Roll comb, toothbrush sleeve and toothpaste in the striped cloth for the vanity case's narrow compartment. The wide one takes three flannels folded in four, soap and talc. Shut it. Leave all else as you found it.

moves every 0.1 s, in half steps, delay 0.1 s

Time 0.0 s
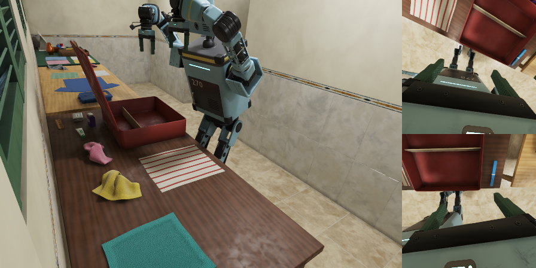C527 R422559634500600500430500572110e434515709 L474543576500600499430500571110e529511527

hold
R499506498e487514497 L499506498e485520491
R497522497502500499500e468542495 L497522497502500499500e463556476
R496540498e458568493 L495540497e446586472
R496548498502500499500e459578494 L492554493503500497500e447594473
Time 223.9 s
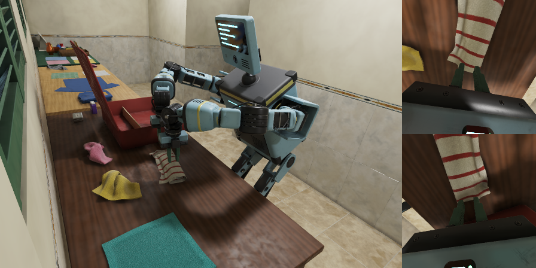C527 R462643510500600501406500465022e464575585 L479642465499600499594501535022e551578437

hold
R500500500500500500540 L500500500500500500540
R501506502498500501540 L502506499500500500540e503494500
R501512504498500501540 L503512495500500500540
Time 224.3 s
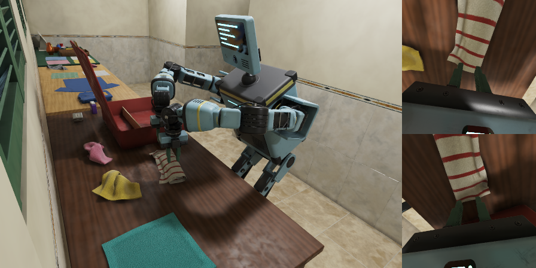C527 R462643509500600500406500465038e464576585 L479642465500600500594501535035e551578437

R499516508500500500540 L502518490500502500540
R498520510500500500540 L506522488501502502540
R499522508500502500536 L507522487501500502539
R501520507 L506522488
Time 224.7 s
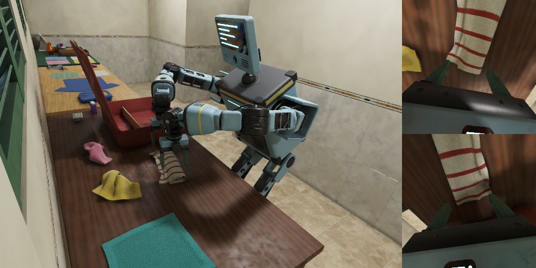C527 R462647511500600500406500465095e463577586 L480646462499600500594501535093e552579436

R499516506 L504518492
R499512506 L502512493500502500500
R498506504 L502506496
hold
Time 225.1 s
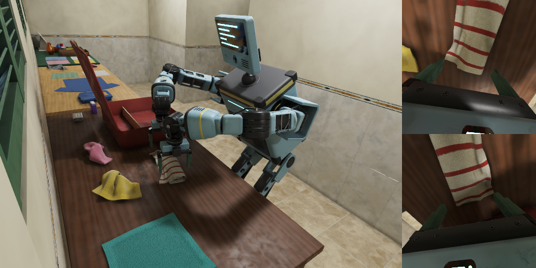C527 R462650512500600500406500465110e462579587 L481650460499600500594501534110e553581434

R500500500
hold
R500502500
R500510500 L500508500
R500520500 L498520501
R499528498 L497530503
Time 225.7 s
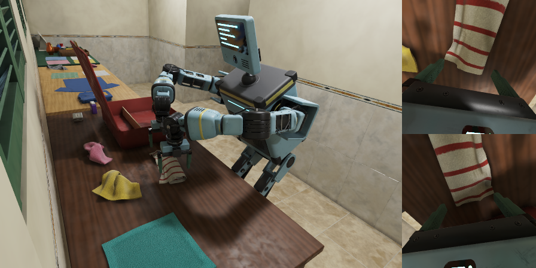C527 R462651513500600500406500465110e462580587 L481651460499600500594501534110e553582434

R497534497497500500500 L497534503
R499538498e497516497 L498536501
R499536498e499512493 L498538501499498498500e492512506
R499528498 L497530500
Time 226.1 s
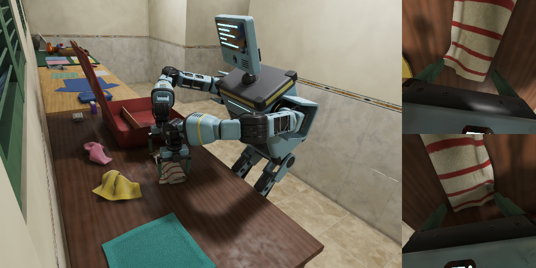C527 R462658512500600499406500465110e462583587 L480658461499600500594501534110e551586434

R499520498 L497518500
R500510500 L500510500
hold
hold
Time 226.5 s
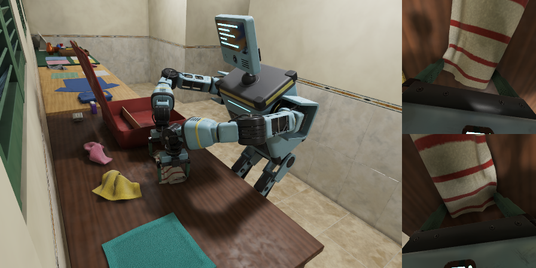C527 R461663512500600499406500465110e461585586 L480662461500600500594500535110e550587435

hold
R500500500500500500496 L501500502500500500496
R503500500
R504500502500500500496 L503500500500500500496
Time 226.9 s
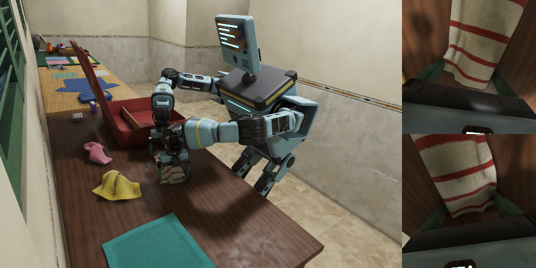C527 R461663512500600499406500465106e461585586 L480662461499600499594501535106e550587435

R504500502500500500496 L503500500500500500496
R503500500500500500496 L504500502500500500496
R503500500500500500496 L504500502500500500496
R504500502500500500496 L503500500500500500496
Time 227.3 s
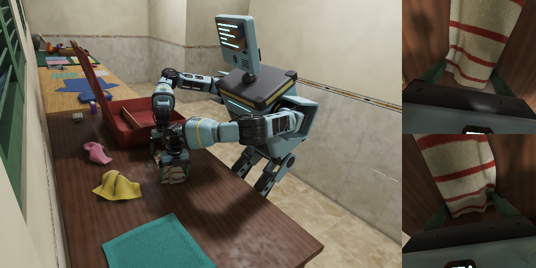C527 R462663512500600499406500466098e461585586 L481662461499600499594501535098e551587435

R504500502500500500496 L503500500500500500496
R501500502500500500496 L504500502500500500496
R501500502500500500496 L504500502500500500496
R504500502500500500496 L503500500500500500496
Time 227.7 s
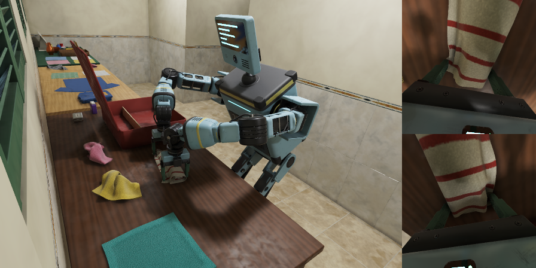C527 R463663513500600499406499465090e461585586 L482662462499600499594501535090e551587434

R504500502500500500496 L503500500500500500496
R501500502500500500496 L501500502500500500496
R500500500500500500496 L501500502500500500496
R500500500500500500496 L500500500500500500496
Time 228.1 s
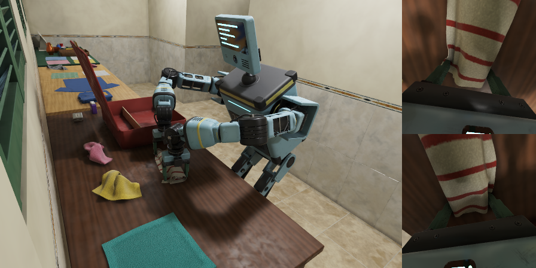C527 R463663513500600499406499465082e461585587 L482662462499600499594501535082e551587434

R500500500500500500496 L500500500500500500496
R500500500500500500496 L500500500500500500496
R500500500500500500496 L500502500502500499496
R500500500500500500496 L500502500502500499496
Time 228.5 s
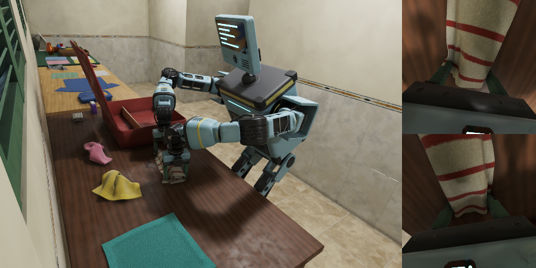C527 R463663513500600499406499465074e461585587 L482662462499600500594501535074e551587434

R500500500502500499496 L500500500500500500496
R500500500502500499496 L500500500500500500496
R500500500500500500496 L500500500500500500496
R500500500500500500496 L500500500500500500496
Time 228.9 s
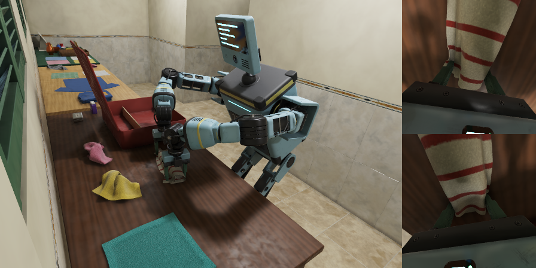C527 R463662513500600500406500465066e461585586 L482662462500600500594500535066e551587434

R500500500500500500496 L500500500500500500496
R500500500500500500496 L500500500500500500496
R500500500500500500496 L500500500500500500496
R500500500500500500496 L500500500500500500496
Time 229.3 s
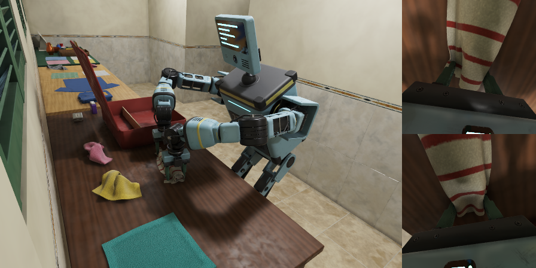C527 R463662513500600499406500465058e461585586 L482662462499600500594501535058e551587434

R500500500500500500496 L500500500500500500496
R500500500500500500496 L500500500500500500496
R500500500500500500496 L500500500500500500496
R500500500500500500496 L500500500500500500496
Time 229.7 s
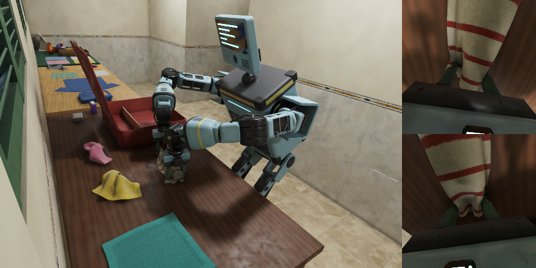C527 R463662513500600499406500465050e461585586 L482662462499600500594501535050e551587434

R500500500500500500496 L500500500500500500496
R500500500500500500496 L500500500500500500496
R500500500500500500496 L500500500500500500496
R500500500500500500496 L500502500500500500496
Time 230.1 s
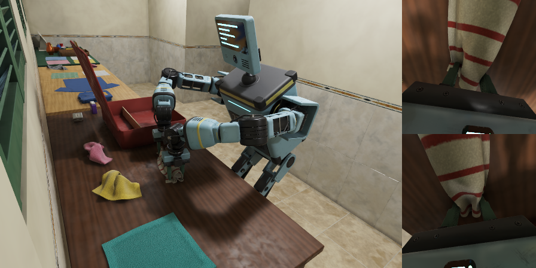C527 R464662513500600499406500465042e461585586 L482662462499600500594501535042e551587434

R500500500500500500496 L500502500500500500496
R500500500500500500496 L500500500500500500496
R500500500500500500496 L500500500500500500496
R500500500500500500496 L500500500500500500496
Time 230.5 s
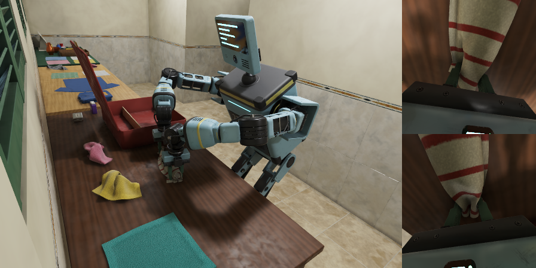C527 R464662513500600499406500465034e461585586 L482662462499600500594501535034e551587434

R500500500500500500496 L500500500500500500496
R500500500500500500496 L500500500500500500496
R500500500500500500496 L500500500500500500496
R500500500500500500496
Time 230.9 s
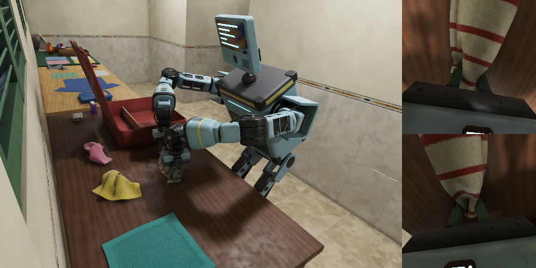C527 R464662513500600499406500465026e461585586 L482662462499600500594501535028e551587434

R500502500500500500496 L500502500500500500496
R500502500500500500496
R500500500500500500496
R500500500500500500496
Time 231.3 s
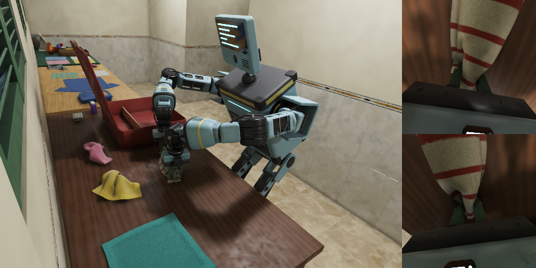C527 R464662513500600499406500465019e461585586 L482662462499600500594501535028e551587434

R500500500500500500496
R498502501500502500496
R498502501500502500496
R500502500500500500497
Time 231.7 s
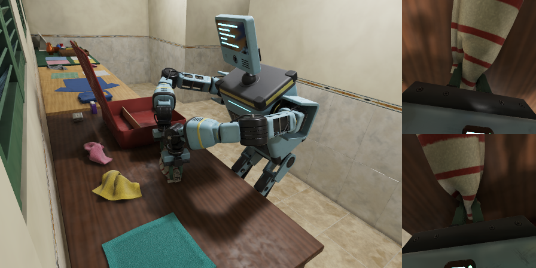C527 R464662513500600499406500466012e461585587 L482662462499600500594501535028e552587434

R500500500500498500497
hold
R497502500501500502497
L502500499499502498492
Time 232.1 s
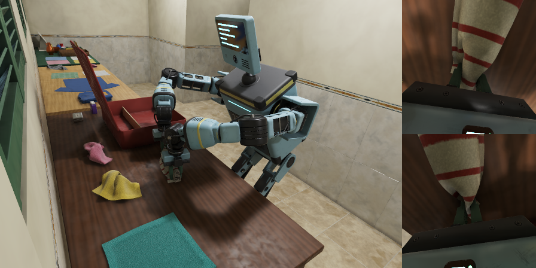C527 R464662513500600499406500465007e461585587 L482662462499600500594501535028e551587434

R500502500500500500497
hold
hold
hold
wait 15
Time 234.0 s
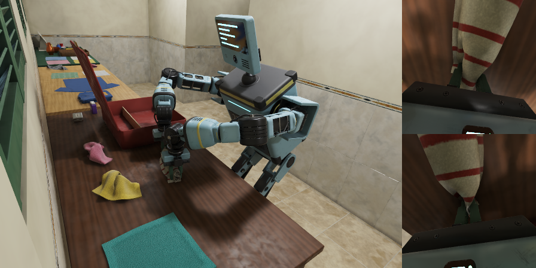C527 R464662513500600499406500465006e461585587 L482662462499600499594501535027e551587434

hold
L500500500500500500504
R498498501 L500496500
R498492501 L500492500
R500486500 L500486500
R500482500 L500482500
R499480498 L500480500
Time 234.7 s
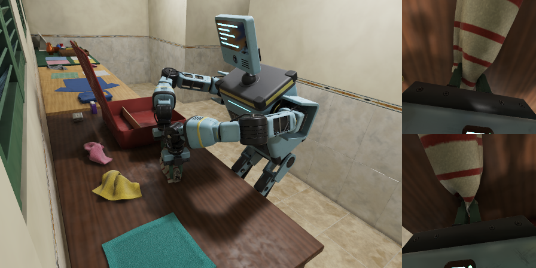C527 R464661513500600499406500465006e461584587 L482661462499600499593501536028e552586434

R499480498 L500478500
R500480500 L500480500
R500482500e503486500 L500480503
R500482500e503484500 L501482502e500488503
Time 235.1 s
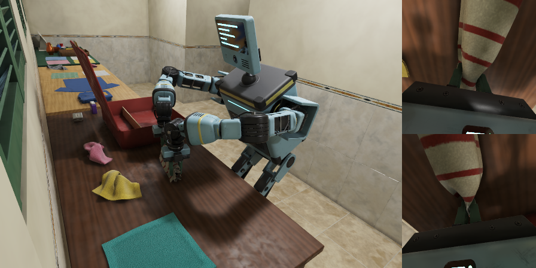C527 R464656513500600499406500465006e462582587 L482656462499600499593501535027e552584434

R500484500 L500484500e501488502
R500486500 L499486498e503490500
R500494500 L500494500e503494500
R498496501 L500496500
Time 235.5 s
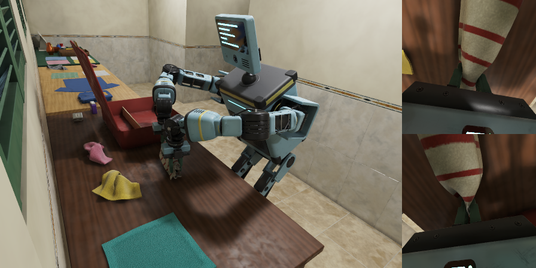C527 R464653513500600499406500465006e462580588 L482653462499600499594501535027e552582434

L501496502
hold
hold
hold
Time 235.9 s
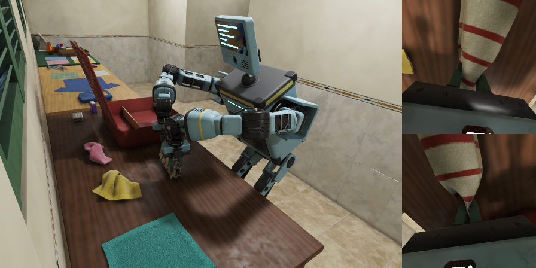C527 R464652513500600499406500465006e462580588 L482652462499600499594501535027e552581434

hold
R499484498 L503484500
R499466498503496500500 L507466499502498499500
R499450496503492500500 L513450500502496499500
R499444496500492500500e507470497 L517444502502494499500
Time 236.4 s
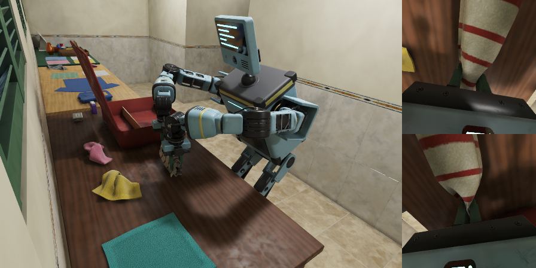C527 R463649512500600500407500464006e462579588 L482649462500600500593500536027e553580434

R501440494500492500500 L518440501500492500500
R501440494500490500500 L521440501500492500500
R504444492500488500500 L526442500502490499500
R505444491500488500500 L526442500500490500500e526466494
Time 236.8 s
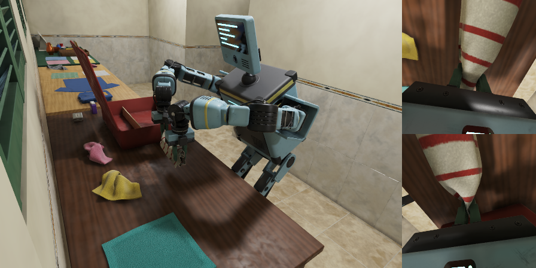C527 R464636511500600500409500458006e464573587 L487636462500600500591500542028e557573432

R507448489501488502500 L527448501500490500500e525466495
R507454489501488502500 L526456500500490500500e523474494
R505464491500490500500 L523464500502492499500e517480496
R504476492500494500500 L517474499502494499500
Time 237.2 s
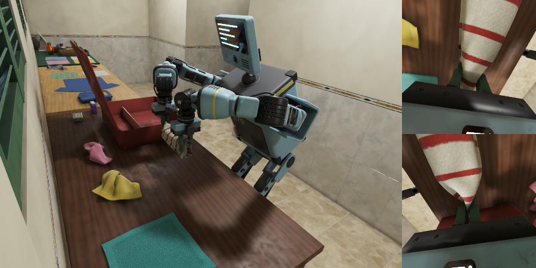C527 R465625509500600500414500450006e466568585 L492625462499600500586501550028e563566431

R502486496500496500500 L508486501500498500500
L503496500
hold
hold
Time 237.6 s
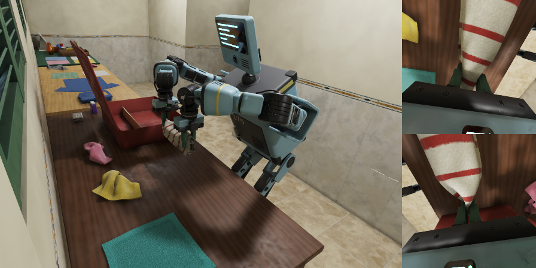C527 R466621508500600500415500447006e467567584 L495621462500600500585500553028e565565430

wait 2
B500499500
B500497500
B500496500
B500495500
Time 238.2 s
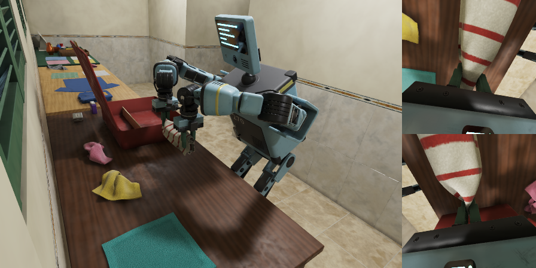C527 R465621508500600500415500447006e466567585 L494621463500600500585500553028e565565431

B500494500
B501493500
B501492500
B500491500
